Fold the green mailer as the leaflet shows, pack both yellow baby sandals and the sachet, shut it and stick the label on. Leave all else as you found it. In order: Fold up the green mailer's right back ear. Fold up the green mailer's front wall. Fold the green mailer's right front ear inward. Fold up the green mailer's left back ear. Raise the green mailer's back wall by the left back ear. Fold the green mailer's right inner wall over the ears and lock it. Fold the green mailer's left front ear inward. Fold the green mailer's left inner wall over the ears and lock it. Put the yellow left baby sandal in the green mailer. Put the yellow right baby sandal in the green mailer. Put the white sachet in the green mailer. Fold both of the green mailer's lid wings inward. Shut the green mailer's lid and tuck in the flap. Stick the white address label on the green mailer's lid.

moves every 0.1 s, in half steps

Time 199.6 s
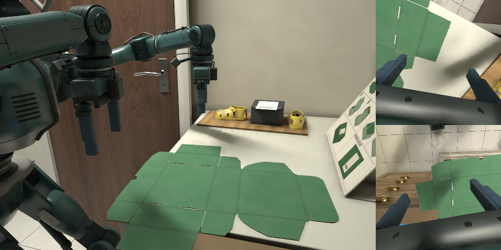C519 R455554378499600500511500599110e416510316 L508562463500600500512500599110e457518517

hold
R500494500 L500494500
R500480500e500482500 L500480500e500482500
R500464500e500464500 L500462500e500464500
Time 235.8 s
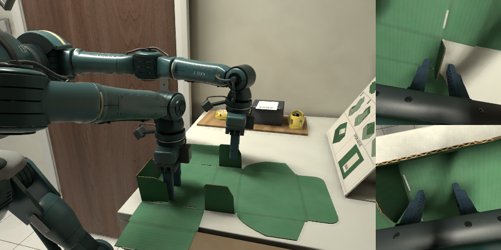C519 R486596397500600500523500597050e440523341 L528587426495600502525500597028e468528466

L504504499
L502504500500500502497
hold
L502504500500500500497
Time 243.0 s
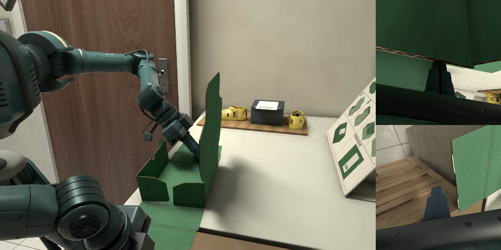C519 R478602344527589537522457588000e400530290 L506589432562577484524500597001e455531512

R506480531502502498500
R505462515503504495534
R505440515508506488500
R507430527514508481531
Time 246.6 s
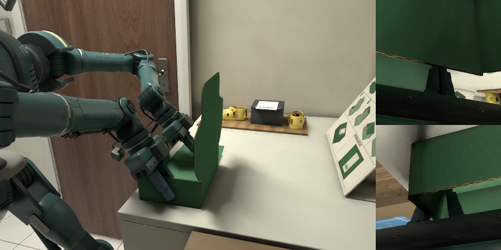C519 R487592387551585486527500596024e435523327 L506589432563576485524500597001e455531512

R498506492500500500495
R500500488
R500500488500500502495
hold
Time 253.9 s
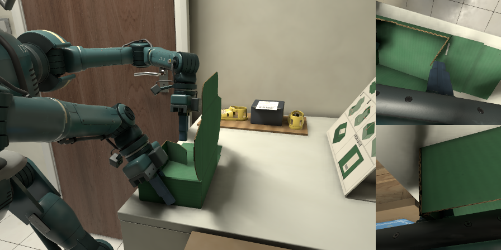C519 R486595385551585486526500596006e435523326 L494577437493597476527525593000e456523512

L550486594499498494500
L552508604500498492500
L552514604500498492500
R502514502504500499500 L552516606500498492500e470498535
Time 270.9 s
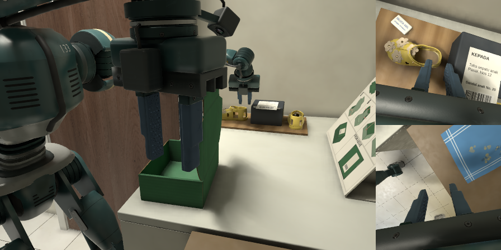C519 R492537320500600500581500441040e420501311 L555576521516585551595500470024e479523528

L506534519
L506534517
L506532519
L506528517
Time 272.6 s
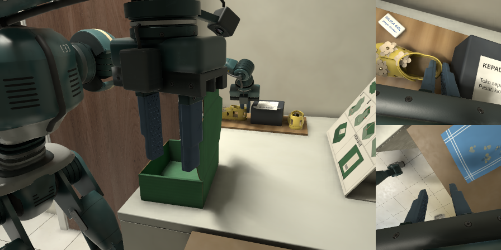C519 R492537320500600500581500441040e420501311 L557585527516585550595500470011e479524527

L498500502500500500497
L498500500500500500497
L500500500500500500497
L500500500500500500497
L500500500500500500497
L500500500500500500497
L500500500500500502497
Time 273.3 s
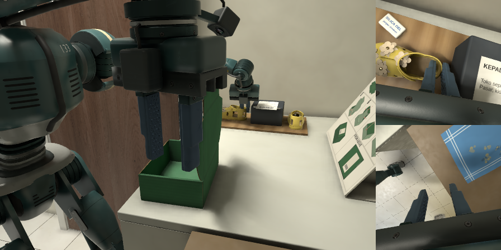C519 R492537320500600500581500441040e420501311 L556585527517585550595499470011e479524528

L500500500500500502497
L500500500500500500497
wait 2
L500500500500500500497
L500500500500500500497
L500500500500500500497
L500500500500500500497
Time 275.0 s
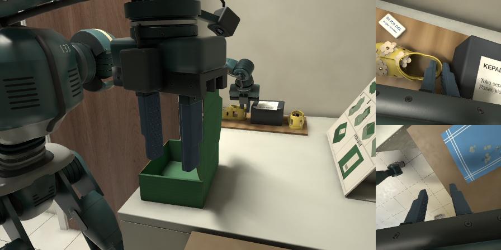C519 R492537320500600500581500441040e420501311 L557585527516585550595500470011e479524528

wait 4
L500500500500500500497
L500500500500500500497
hold
L500500500500500500497
L500500500500500500497
L500500500500500500497
L500500500500500500497
L500500500500500500497
L500500500500500502497
L500500500500500502497
L500500500500500500497
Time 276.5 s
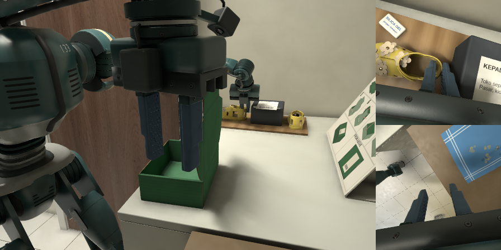C519 R492537320500600500581500441040e420501311 L557585527516585550595500470011e479524528

hold
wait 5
L500500500502500500497
L500500500502500500497
L500500500500500500497
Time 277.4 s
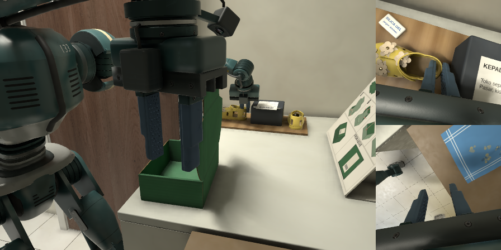C519 R492537320500600500581500441040e420501311 L556585527517585551595499470011e479524528

L500500500500500500497
L500500500500500500497
L500500500500500502497
L500500500500500502497
L500500500500500500497
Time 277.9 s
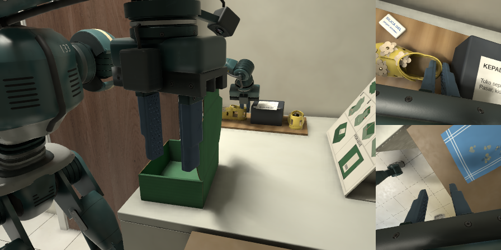C519 R492537320500600500581500441040e420501311 L557585527516585551595500470011e479524527

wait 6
L500500500500500500497
L500500500500500500497
L500500500500500500497
L500500500500500500497
L500500500500500500497
L500500500500500500497
L500500500500500500497
L500500500500500500497
L500500500500500500497
L500500500500500500497
L500500500500500502497
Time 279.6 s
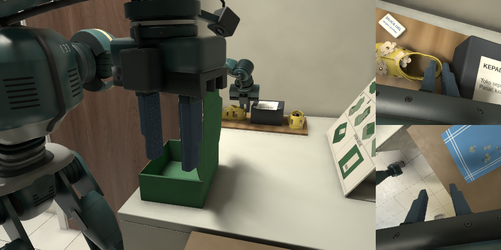C519 R492537320500600500581500441040e420501311 L557585527517585550595499470011e479524528

L500500500500500502497
L500500500500500500497
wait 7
L500500500500500500497
L500500500500500500497
hold
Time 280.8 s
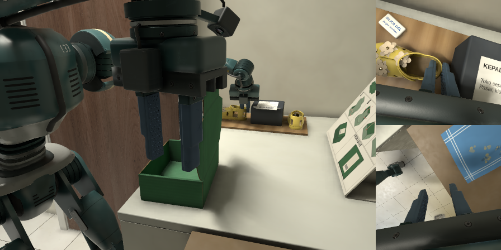C519 R492537320500600500581500441040e420501311 L557585527517585550595499470011e479524528

L500500500500500500497
L500500500500500500497
L500500500500500500497
L500500500500500500497
L500500500500500500497
L500500500500500500497
L500500500500500502497
L500500500500500502497
L500500500500500500497
hold
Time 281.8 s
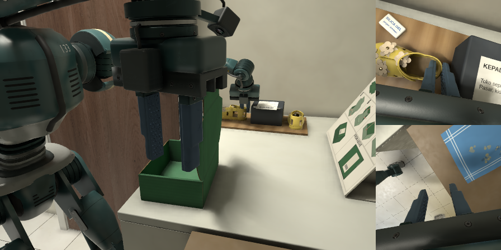C519 R492537320500600500581500441040e420501311 L557585527516585550595500470011e479524528

hold
hold
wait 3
L494460491
L486420480500500500497
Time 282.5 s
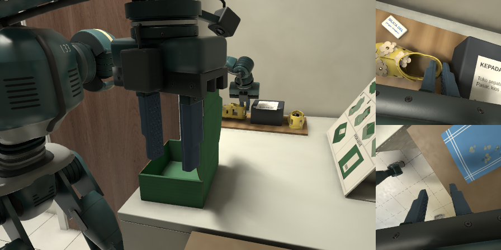C519 R493537320500600500581500441040e420501311 L556580526516585550595499470011e479524528

L478404470498504502497
L471418459497508505497
L454442434491516508497
L437462411486524511497
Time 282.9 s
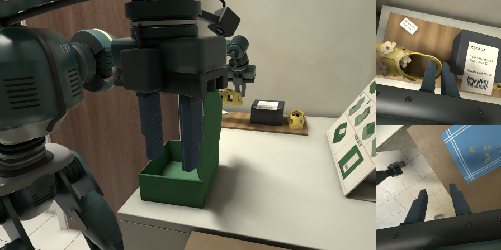C519 R492537320500600500581500441040e420501311 L548565515518588545592501462010e476522530

L424476395484530513497
L421482389483532516497
L420486388483534518497
L418486386481534518497
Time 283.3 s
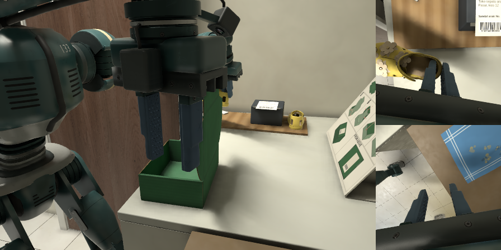C519 R492537320500600500581500441040e420501311 L531561493517594531580505441010e473521532

L418486386481534516500
L420486386481534516500
L424488387484536513500
Re498500500 L430492388486536511500e541494469
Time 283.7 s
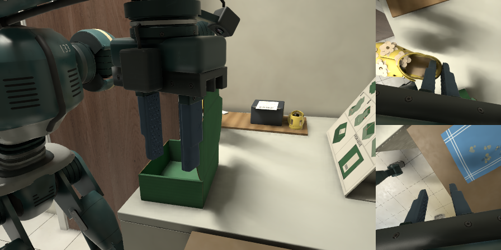C519 R492537320500600500581500441040e420501311 L515558470514598516563504422011e477521529

L437496388489536506500
L444498385490538502500
L449506378493542495500
L453510367496548491500e581484408
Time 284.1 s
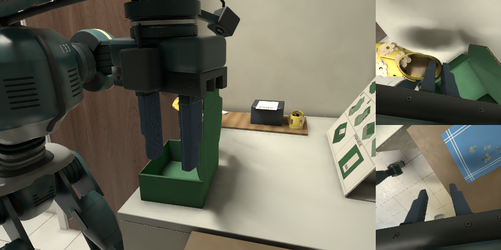C519 R492537320500600500581500441040e420501311 L503558446518598507539499408011e489519519

L463514365498550482500e582482390
L473520365499552476500
L479524365500552471500
L485526362503552467500
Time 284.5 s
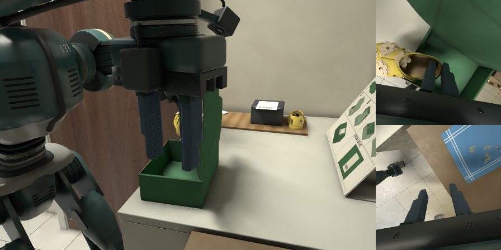C519 R492537320500600500581500441040e420501311 L497562419536593498502497400011e504517493

L487526364503552467500
L486526372502550469500e521504371
L492516418500532480500e506498417
L498506468500514490500
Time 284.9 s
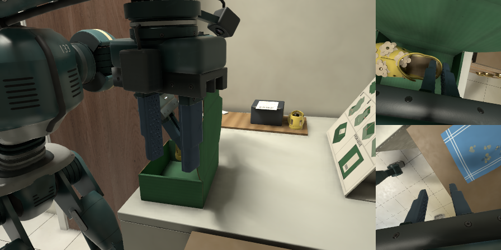C519 R492537320500600500581500441040e420501311 L494566398551585487474501403010e509518468

L501500496
L500500500500500500500
L500500500500498500497
L500500500500500500497
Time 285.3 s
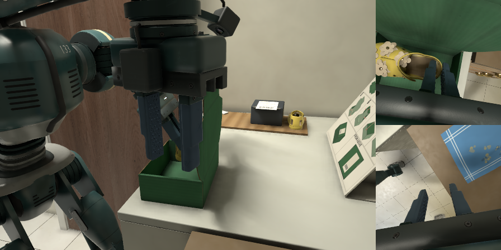C519 R492537320500600500581500441040e420502311 L494566398551585486474500404010e509517467

L502500500500500500497
hold
L500500500
L500500500500500500497
L500500500500500500497
hold
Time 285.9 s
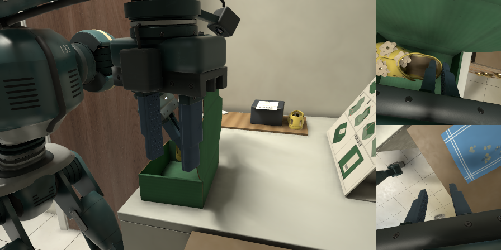C519 R492537320500600500581500441040e420502311 L495566397551585486474500404010e509518467

L500500500500500500497
L500500500500500500497
L500500500500500500497
L500500500500500500497
L500500500500500500497
L500500500500500500497
L500500500500500500497
L500500500500500500497
L500498500500500500497
L500498500502500500497
L500500500502500500497
L500500500500500500497
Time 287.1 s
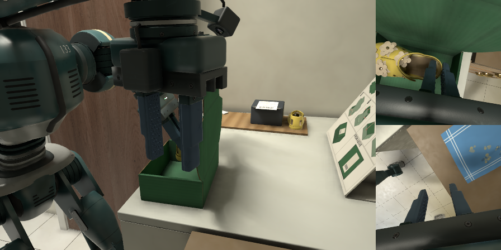C519 R492537320500600500581500441040e420502311 L495566397551585487474501404010e509518467

hold
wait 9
L500500500500500500497
L498500500500500500497
hold
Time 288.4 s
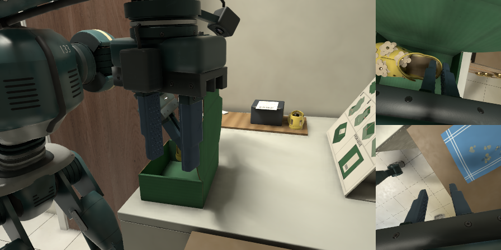C519 R492537320500600500581500441040e420502311 L495566398551585486474500404010e509518467

L500500500500500500497
L500500500500500500497
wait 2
L500500500500500500497
L500500500500500500497
hold
L500500500502500500497
L500500500502500500497
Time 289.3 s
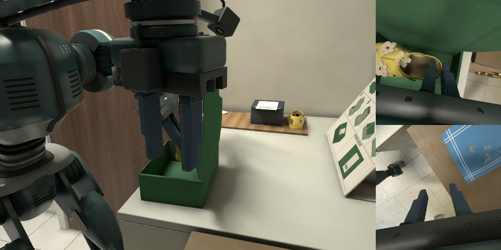C519 R492537320500600500581500441040e420502311 L494566398551585487474501404010e509518467

L500498500500500500497
hold
hold
L500500500
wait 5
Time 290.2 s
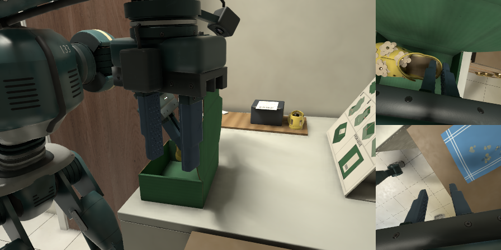C519 R492537320500600500581500441040e420502311 L495566398551585486474500404010e509518467

L516516499497496495497
L530532498492492489497
L529550500492492491500
L516558499
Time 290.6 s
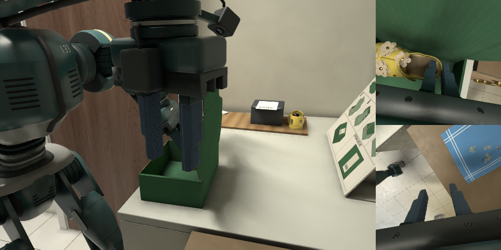C519 R492537320500600500581500441040e420502311 L499574397555582485478497403010e509521469

L508564498
L506562499
L504550499
L500536500500500500513e500514498
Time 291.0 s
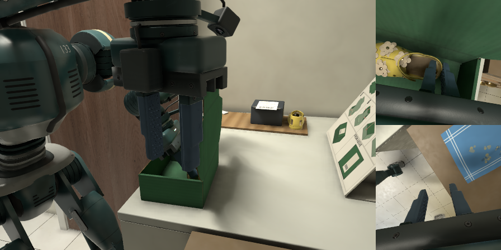C519 R492537320500600500581500441040e420502311 L500585397555582485478497403011e509529469

L498518500e499504496
hold
L500502500
L500502500
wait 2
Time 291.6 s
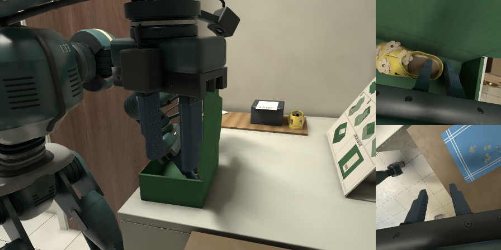C519 R492537320500600500581500441040e420501311 L500587397556582485478497403023e509529468

hold
L484478503
L471452508
L472426514500498502500
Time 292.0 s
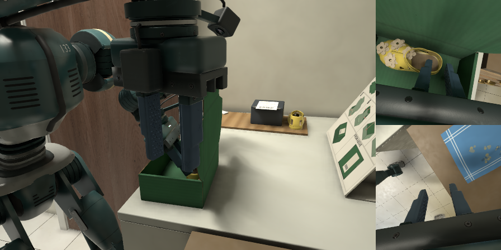C519 R492537320500600500581500441040e420501311 L497580398555582485478497403023e509527468

L485418526502494508500
Re500502500 L492430563507484523500e495456558
L492446602512472538500e487464597
L490456622513466546500e475474617
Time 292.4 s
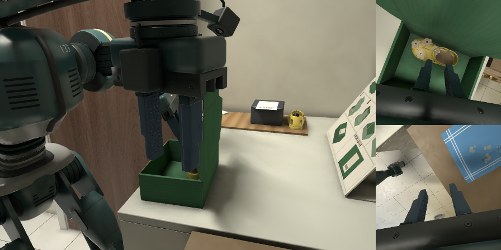C519 R492537320500600500581500441040e420502311 L495567413540591496492500400023e508519478

L489458629514464548500
L495462627514466548500
L504464624513468542500
L521470616511474535500
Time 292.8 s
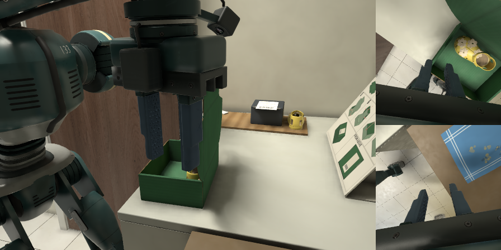C519 R492537320500600500581500441040e420502311 L495559438510599510513509401023e500518504

L536478609509482527511
L552488596506490517500
L564494583504496507500
L579500576502502500500
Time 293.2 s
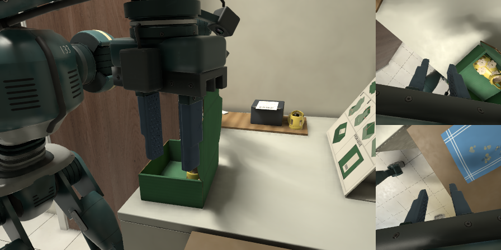C519 R492537320500600500581500441040e420502311 L506556457499599514518514403034e489520519

L588506570499508494500
L600514563498512488500
L612518559496516482500
L620520557496518478500
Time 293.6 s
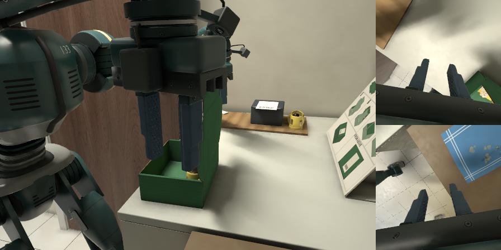C519 R492537320500600500581500441040e420502311 L528559469508599511510510401034e483522524

L622522557493520477500e484498513
L624522557493520475500
L623522555495520475500
L623522555495520476500
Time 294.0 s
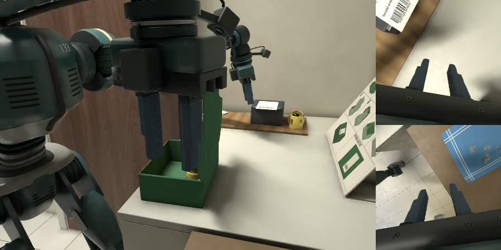C519 R492537320500600500581500441040e420501311 L553563480525597503497504400034e481522526

L625522554493522477500
L623522555493520475500
L623520555493520475500
L623520553495520475500
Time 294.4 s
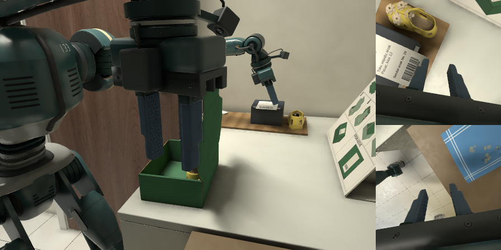C519 R492537320500600500581500441040e420501311 L578567491539592493483500402034e485523522

L614518548495520476500e541504461
L574512532497512484500
hold
L504500501501500496500
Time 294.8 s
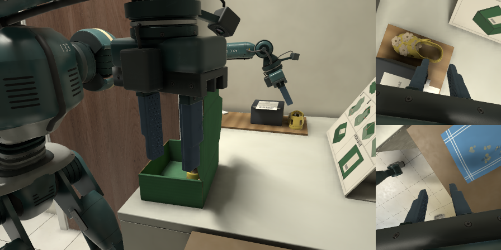C519 R492537320500600500581500441040e420501311 L591569496546588488476499403034e491524516

hold
hold
L513530493500516500500
L522556489500528500500
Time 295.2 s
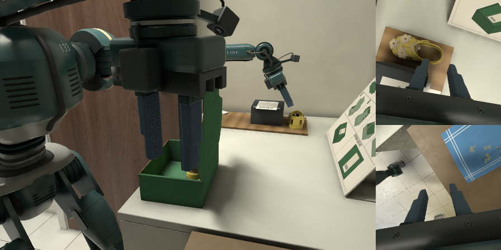C519 R492537320500600500581500441040e420501311 L592573496546588485469500405034e492524516

L526562489500522500500
L522550489500510500500
L522544489
L521542492
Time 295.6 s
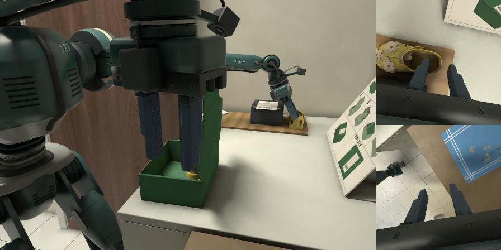C519 R492537320500600500581500441040e420501311 L597583493544588481462500407034e497528508

L513526495
L504510499
hold
L500500500500500500494
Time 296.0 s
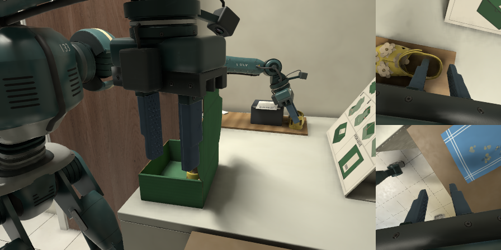C519 R492537320500600500581500441040e420501311 L598586493545588481462500407034e499530505

hold
L500500500500500500494
L500500500500500500494
L500500500500500500494
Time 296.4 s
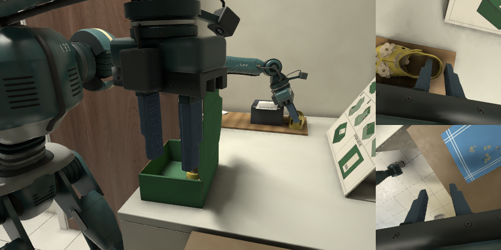C519 R492537320500600500581500441040e420501311 L598586493545588481462500407020e499530505

L500500500500500500494
L500500500500500500494
L500500500500500500494
L500500500500500500495
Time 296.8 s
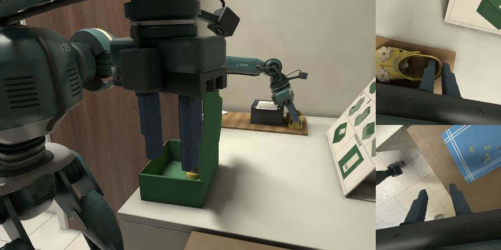C519 R492537320500600500581500441040e420501311 L598586493545588481462499407012e499530505

hold
L500500502500500500496
L500500502500500500496
hold
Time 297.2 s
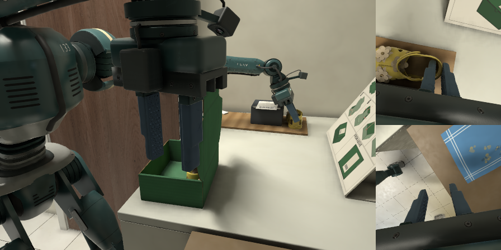C519 R492537320500600500581500441040e420501311 L598586493544588481462499407011e499530505

hold
L498462492
L495422485
L490400482
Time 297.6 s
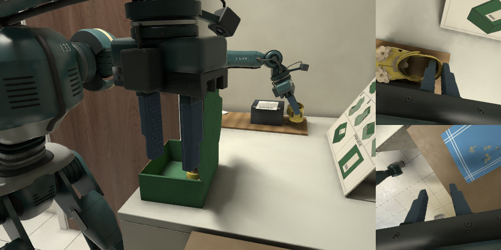C519 R492537320500600500581500441040e420501311 L597575491545588481462499407011e498527506

L486406480
L477422468500500500500
L466438454
L447462431
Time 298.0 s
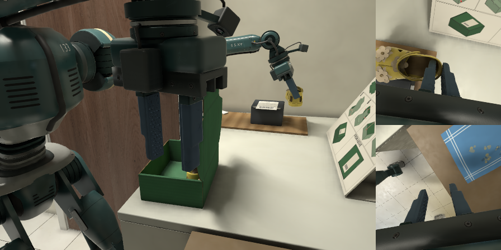C519 R492537320500600500581500441040e420501311 L592560484545587482463500407011e495522511

L432484416500500500500
L422496406
L419500402
Re498500500 L419500402e490494510
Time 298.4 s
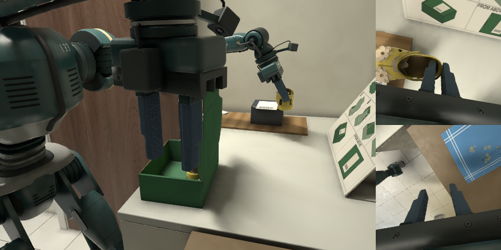C519 R492537320500600500581500441040e420501311 L575559464545587482463500407011e490522518

L424500407
L452500442
L481500475
hold
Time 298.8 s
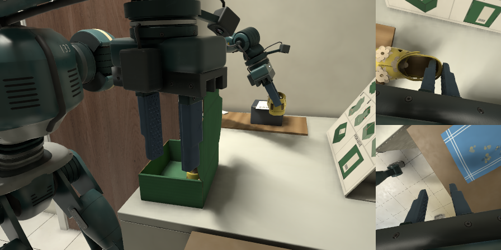C519 R492537320500600500581500441040e420501311 L566559454545588482462500407011e490521518

hold
B499499501
B494496510
B485489526
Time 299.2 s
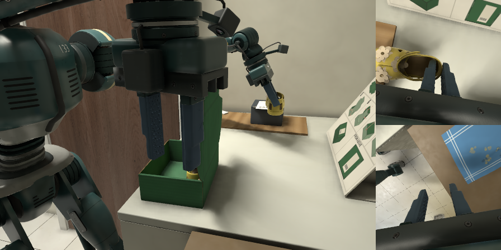C519 R493537322500600501582500443040e420501311 L565559457545588482464500407011e488521519

B474481545
B467474558
B463472564
B464473563
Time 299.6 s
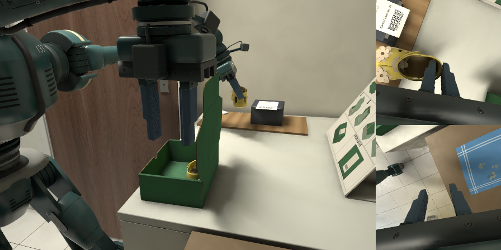C519 R491537338500600500590500457040e422501315 L539559483547588490480500402011e457521530

B469476555
L500502500 B478482541
B488491523
hold
